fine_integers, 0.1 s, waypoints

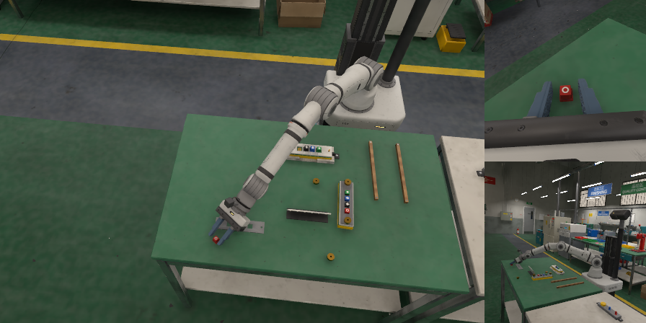R 809 -531 25, 65 -53 -55, -63 -78 0, 36. Base. Camera 1262 -397 1206, -55 -6 -83, -11 99 0
80874,-53148,2527,23720,-8411,12833,3636,0,0,0

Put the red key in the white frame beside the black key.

80891,-53147,2581,23705,-8409,12864,1236,-23,0,-2
